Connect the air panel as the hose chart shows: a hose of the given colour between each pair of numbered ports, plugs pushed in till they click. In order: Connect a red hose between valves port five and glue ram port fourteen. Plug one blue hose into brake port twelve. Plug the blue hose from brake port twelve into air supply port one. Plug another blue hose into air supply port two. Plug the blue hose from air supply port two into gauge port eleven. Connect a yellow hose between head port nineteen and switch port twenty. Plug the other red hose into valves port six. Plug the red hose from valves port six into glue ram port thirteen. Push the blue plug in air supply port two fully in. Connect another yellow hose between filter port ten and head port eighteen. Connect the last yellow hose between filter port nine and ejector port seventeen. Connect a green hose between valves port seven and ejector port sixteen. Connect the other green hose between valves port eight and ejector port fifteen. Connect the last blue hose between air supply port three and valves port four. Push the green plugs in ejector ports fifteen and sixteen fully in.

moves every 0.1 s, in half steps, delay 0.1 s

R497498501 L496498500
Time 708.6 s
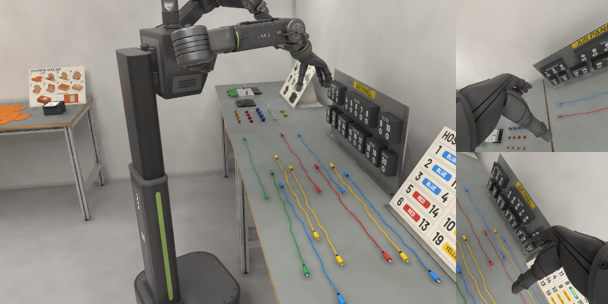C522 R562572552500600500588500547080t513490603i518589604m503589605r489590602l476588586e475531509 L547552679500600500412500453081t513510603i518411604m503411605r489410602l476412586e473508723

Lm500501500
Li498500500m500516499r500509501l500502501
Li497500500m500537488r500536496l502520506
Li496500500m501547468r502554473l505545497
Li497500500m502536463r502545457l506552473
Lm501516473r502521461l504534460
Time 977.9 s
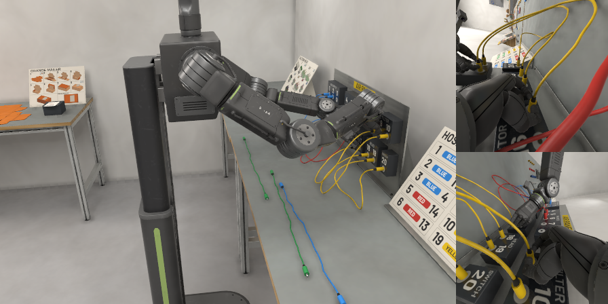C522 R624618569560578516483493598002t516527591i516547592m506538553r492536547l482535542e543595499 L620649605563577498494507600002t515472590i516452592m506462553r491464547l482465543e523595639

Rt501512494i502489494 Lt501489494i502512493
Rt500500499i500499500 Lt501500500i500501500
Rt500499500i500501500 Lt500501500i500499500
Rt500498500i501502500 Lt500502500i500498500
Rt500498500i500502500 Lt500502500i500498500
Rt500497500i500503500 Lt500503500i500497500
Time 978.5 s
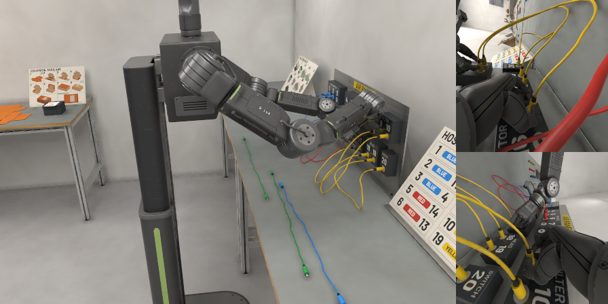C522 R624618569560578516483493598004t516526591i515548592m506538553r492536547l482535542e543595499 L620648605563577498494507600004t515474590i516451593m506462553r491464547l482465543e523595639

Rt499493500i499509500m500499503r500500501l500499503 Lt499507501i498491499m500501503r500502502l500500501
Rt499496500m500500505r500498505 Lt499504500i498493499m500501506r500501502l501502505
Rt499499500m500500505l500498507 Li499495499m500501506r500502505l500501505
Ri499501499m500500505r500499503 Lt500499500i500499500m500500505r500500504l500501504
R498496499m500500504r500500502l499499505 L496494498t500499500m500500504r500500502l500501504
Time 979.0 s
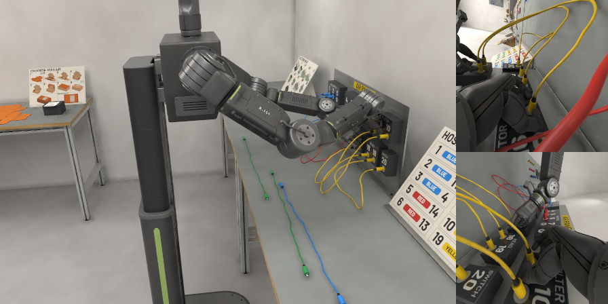C522 R624618569561578516483493598014t515520591i515558592m506537558r492534552l483533547e543595499 L620648605563577498494507600014t514480591i514442592m506464559r492466551l482467547e523595639

R493490497t499501500m500500503r500500502l499500505 L491488501r500500502l500500505
R478478491497502501500m500500502l499500506 L475472503l501500505
R456466482497504501500r500500502 L453454509500498500500r500500502l501500502
R430460469498508499500l500500501 L428436518500494500500r500500502l500500499
R409462454500512500500 L402424527502490501500
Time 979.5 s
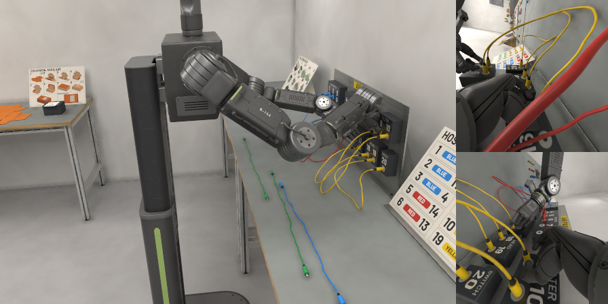C522 R621615567560578514484494599013t514521591i514557591m506537562r492534555l482532554e542596496 L617644606563577499494506600013t514479591i514442592m506464562r492466554l482467552e519595644

R397474441501518498500 L388428530502484501500
R392490430499524497500l501500498 L384438526502480501500l500500499
R395510418498528499500 L386460514500476500500
R399528409498534499500 L390482500501470498500
R402542402498538499500l500500499e390548425 L392500490501468498500
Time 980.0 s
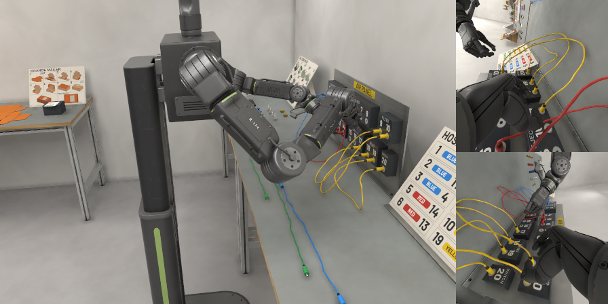C522 R601612555563577505498495600013t514522591i514557591m506537562r492534555l482532552e530604481 L596632612563577509481505598013t514479591i514442592m506464562r492466555l482467550e502589663

R402548397497540497500l500500499e378544429 L393506487502466496500
R402550395497542497500e371536434 L398510486502464496500
R407550395497542497500e368526437 L401510488502462496500r500501500
R419550396497544497500e371518450 L415512491503460497500
R442552399495546496500 L438516494503458497500
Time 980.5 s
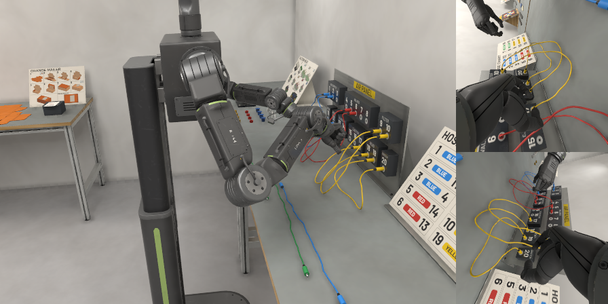C522 R583621534564576487525495597013t514521591i514557591m506537562r492534555l482532551e507612466 L575634610560576524458504591013t514479591i514442592m506464562r492466555l482467550e484594667

R465552399495550496500 L463522496504454495500
R484552401495552496500 L482526497504452495500
R495552401495554496500 L494530500506450496500
R500550400493554495500 L498530499505450498500
R501550401493554495500 L499530497505450498500
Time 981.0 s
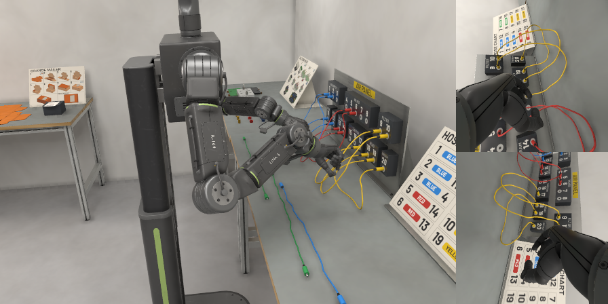C522 R577630516558575468552496585013t514522591i514557591m506537562r492534555l482532551e487615462 L569638610553574541435504576013t514479591i514442592m506464562r492467555l482467550e474607656

R501550401495554496500 L499530497505452498500
R502552399496554494500 L500530496506452496500
R504552400496554494500 L502530496506452496500
R503552402493554495500 L502532496506452496500
R503552402495556496500 L501532498505452498500
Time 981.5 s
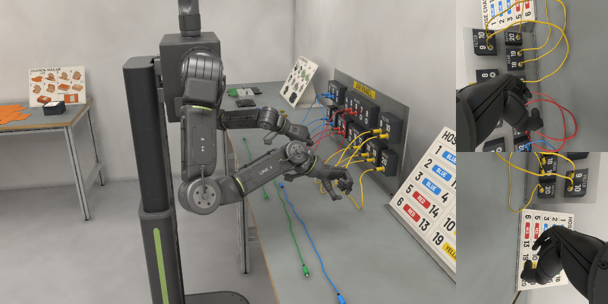C522 R578641494544572446581495559013t514522591i514557591m506537562r492534555l482532551e477618468 L569645611536571560412504548013t514479591i514442592m506464562r492467555l482467550e471618639

R501552401495556496500 L501532498503452497500
R498552400495556496500 L499536497503452497500e509526404
R491554401495554496500 L497542497503452497500e507522399
R483556400495554496500 L491550496505452498500e506516401
R478552411495548496500 L489550495505458498500e508510417
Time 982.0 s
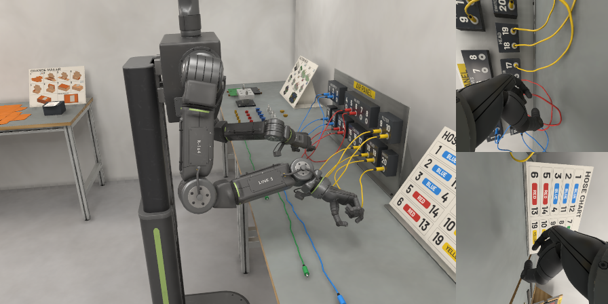C522 R578651474522569432597494525013t514522591i514557591m506537562r492534555l482532551e474622478 L569652611516569570402506517013t514479591i514442592m506464562r492467555l482467550e472624621

R479542429495538496500 L489542495505468498500
R483530452497526497500 L491528496503478499500
R488518471 L494516498
R493510486498508499500 L496508498500492500500
R496504494 L497504501
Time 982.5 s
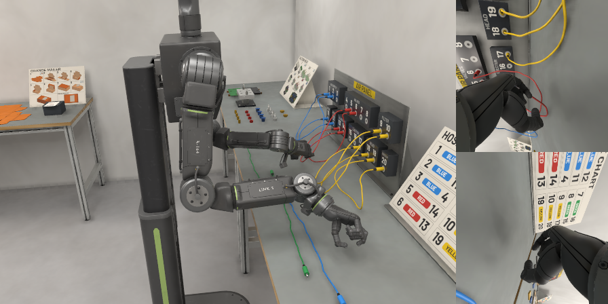C522 R575658462509568427600492505013t514522591i514557591m506537562r492534555l482532551e474623483 L567658611503568574400507498013t514479591i514442592m506464562r492467555l482467550e473626609

hold
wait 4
R497498503
R498498504 L499500502
hold
hold
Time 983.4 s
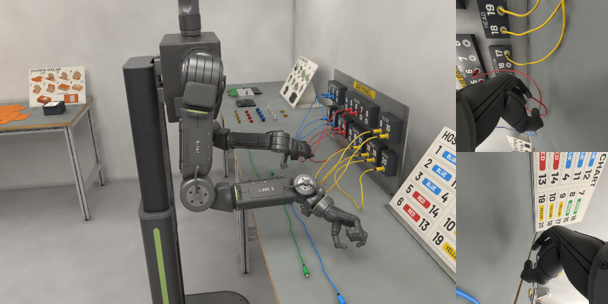C522 R574659461508567427600492503013t514522591i514557591m506537562r492534555l482532551e474623484 L567659611502568574400506497013t514479591i514442592m506464562r492467555l482467550e474626608

hold
B499500500
B491499500
B476497500
B461495500
B451494500
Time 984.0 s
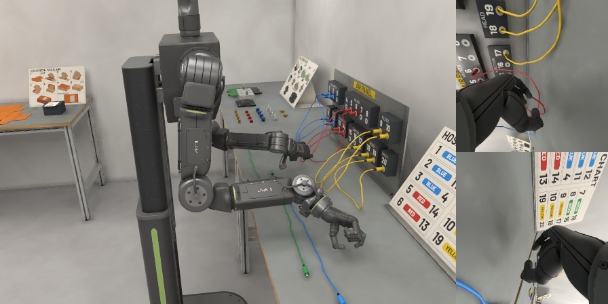C522 R572659461507567426600493503013t514522591i514557591m506537562r492534555l482532551e469623483 L564660610502568574400506497013t514479591i514442592m506464562r492467555l482467550e469626608

B448493500
B452494500
B463495500
R509504504 B478498500
hold
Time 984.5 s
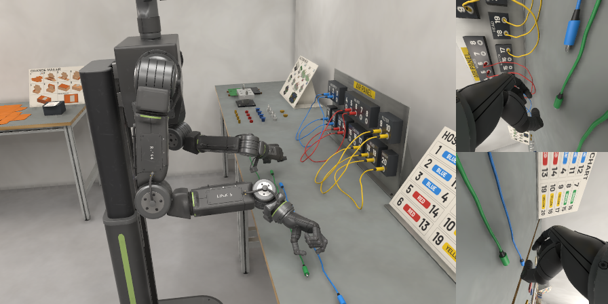C522 R545658455508568427600491503013t514522591i514557591m506537562r492534555l482532551e446623477 L537658604502567574400507497013t514479591i514442592m506464562r492467555l482467550e446626602

hold
hold
hold
hold
hold
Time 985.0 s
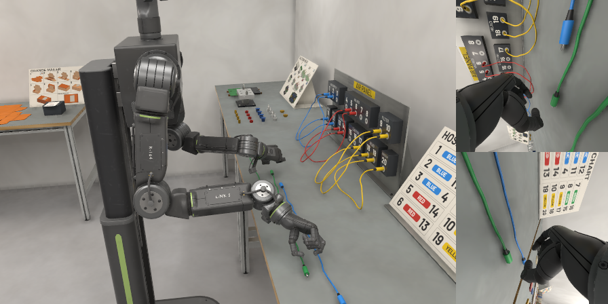C522 R545659455508567427600492504013t514522591i514557591m506537562r492534555l482532551e444623477 L538659604502568574400506497013t514479591i514442592m506464562r492467555l482467550e444626602

hold
hold
hold
hold
hold
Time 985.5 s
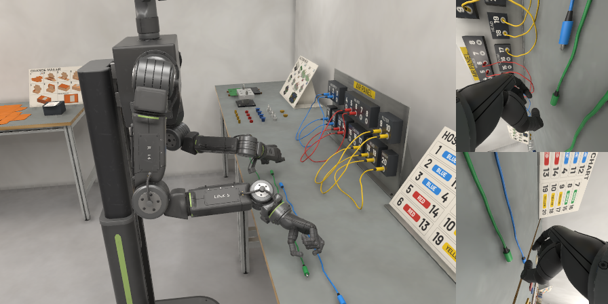C522 R545659455508567427600492503013t514522591i514557591m506537562r492534555l482532551e444623477 L537659604502568574400506497013t514479591i514442592m506464562r492467555l482467550e444626602

hold
hold
R494522498 L501522498500498500500
R493546495 L502546496500496500500
R491560494e502500496 L502558496
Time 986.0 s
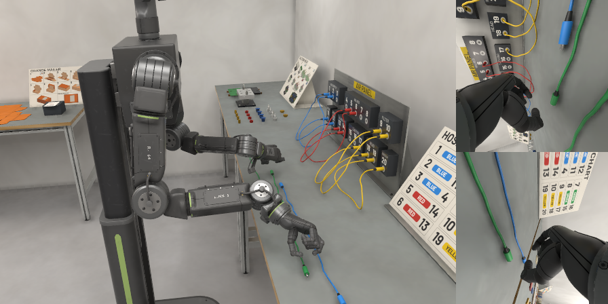C522 R544659455508567427600492503013t514522591i514557591m506537562r492534555l482532551e444623477 L537659604502568574400506497013t514479591i514442592m506464562r492467555l482467550e444626602

R493558495e505500493 L500558496
R494546498e509498489 L498546499500498500500
R498532499e509498489 L498534499
R497518501e506498490 L497520501
hold
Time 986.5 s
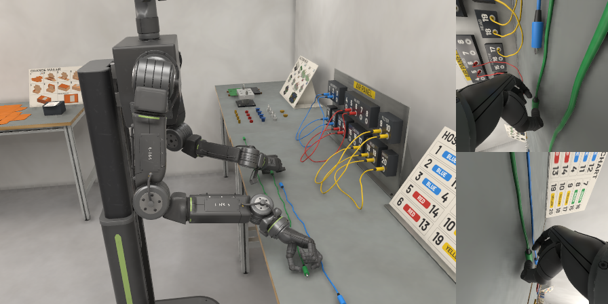C522 R544670454508567426600492503013t514522591i514557591m506537562r492534555l482532551e445623476 L537670604500567574400506494013t514479591i514442592m506464562r492467555l482467550e446626600

R497504501t501500500
hold
Lt502501501
Rt503499500
Rt503499501 Lt503501501
R499500502t504499501
R498500504t504498501
Rt504498501
Rt505498501 Lt504501502
hold
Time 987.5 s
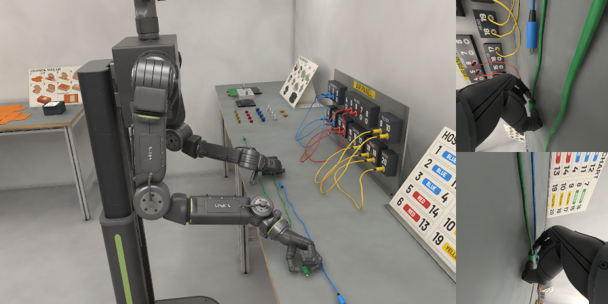C522 R543671454508567427600492504013t513522590i514557591m506537562r492534555l482532551e445623475 L537671603500567574400506494012t513478590i514442592m506464562r492467555l482467550e447626600

Lt504502502
Rt505498502
hold
Rt503501501i500498500 Lt503499501i500503500
Rt502504500i500495500 Lt502496500i501505500
Lt501496500i500505500
Rt502504500i501495500 Li500505500
Ri501495500 Li500505500
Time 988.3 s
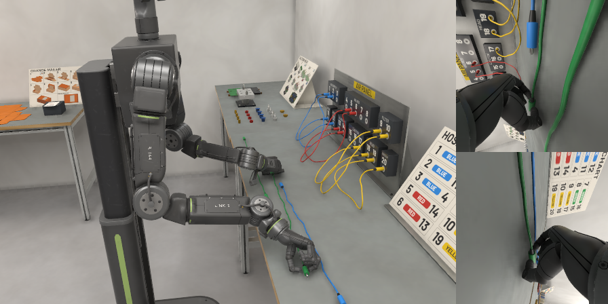C522 R543671454508567427600492504008t513524590i515553591m506537562r492534555l482532551e445623476 L537671603500567574400506494008t513476590i515447592m506464562r492467555l482467550e447626600

Ri501495500 Lt502498501i501505500
Rt502503500i501495500 Lt502498501i501505500
R499502502i500495500 Lt501497500i501506499
Rt501499500i500498499 Lt501501500i501506499
Rt501502499i500497498l500501499 Lt501499499i500503498
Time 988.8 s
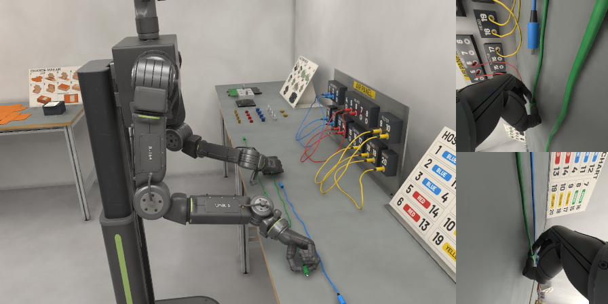C522 R544671454508567427600492504004t513526590i515549592m506537562r492534555l482532551e445623476 L537670603500567574400507494004t513474591i515451593m506464562r492467555l482467550e447626600

Rt501505498i501494496m500500497r500500498l500500498 Lt501495497i501506496m500500498r500500498l501500498
Rt502508497i502492496l501500498 Lt502491496i502508495m500500497
R497500501r500500497l501500498 L497502501t502492497r500500497
R497494501i502491496m500500497l501500498 L498496499t502492497i502509496m500500497l501500498
R497486503t501508497r500500498l500500498 L499488497m500500497r500500498
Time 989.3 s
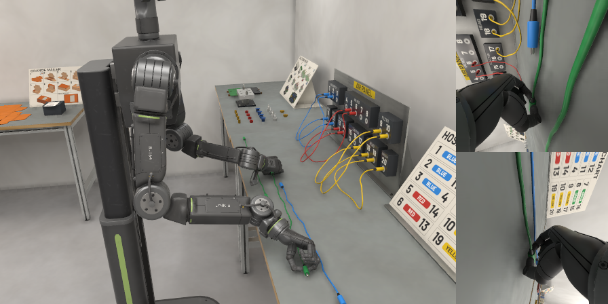C522 R544670454508567427600492504003t514527590i516549591m506537559r492534553l483533548e445623476 L537670604500567574400507494003t514473590i516452592m506464559r492467553l482467548e447626600

R497470507t501508497m500500497r500500498l500500498 L498470495r500500498l500500498
R495448511t501507497i500493496m500500497r500500498l500500498 L497448490t501493497i500507496m500500497r500500498l500500498
R492420514t501504499i499495498r500500498 L493422486t501496498i499505497r500500498
R489400517t501503499i499496498m500500498r500500498l500501498 L490402483t500497499i499504498m500500498r500499498l500500498e485500479
R489394517t501504498i500495497m500501499r499501498 L490394483t501495498m500499498l500499498e482498465
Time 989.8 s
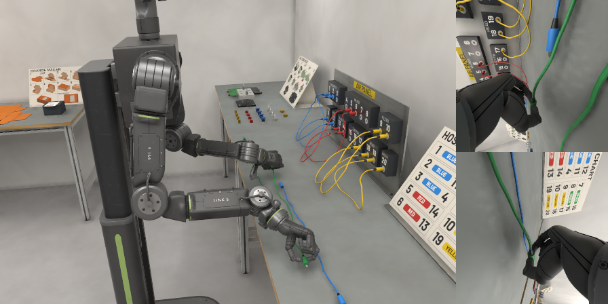C522 R543662456508568427600492504003t514527590i515548592m506537555r492534550l483533545e443623475 L537662602500568574400506495003t514474590i516452592m506463555r492467550l482467545e446626599

R489402517t501506498i501494497m500501499 L491400485t501494498i501505497e487498462
R491430511t501507497m500501499l500501499 L493430491t501493497i501506496r500499499
Ri502493496r500501499 L495462496t501492497i502507496l500499499
Rt501508496i502492495l500501499 Li502508496m500500499r500499499
Rt501505498i501494497m500500499r500501499 L497494501t500494498i501505498
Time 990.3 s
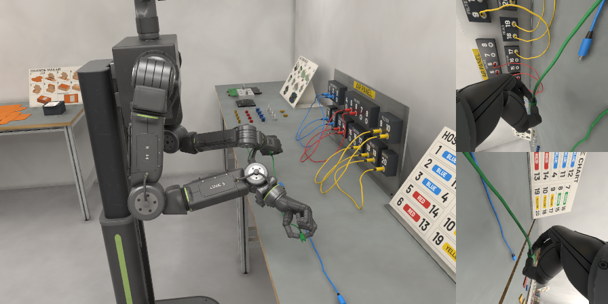C522 R542647458508568427600492504003t514527590i515548592m506538553r491535548l482534544e442622474 L536647599500568574400506495004t515474590i515452592m506462553r492465548l482466544e443626594

Rt501503499i500496498 Lt500496499i499504498r499499499
Rm500499501r500501500 Lm500500501r499499500
Rr500500501l500500501 Li500504498l500500501
Rt500504498 Lm500500502r500500501
hold
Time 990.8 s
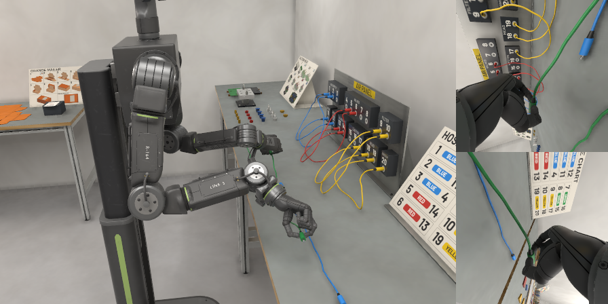C522 R541647458508567427600492503003t515527590i516548592m506537554r492536548l482535544e442622474 L536647599500567574400506494004t514474591i515452592m506462554r491464548l482465543e443626594

R497498501
B503502500
B510510500
B520520500
B530530500
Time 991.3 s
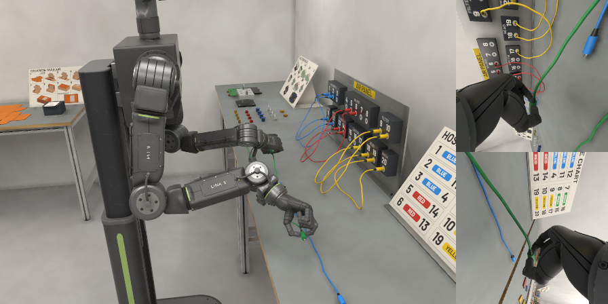C522 R542647459508568427600492503003t514527590i516548592m506537554r492535548l481535544e443622475 L537646600500567574400507494004t514473591i515452592m506462555r491464549l481465544e445626595

B538537500
B542541500
B543542501
B542541501
B537536500
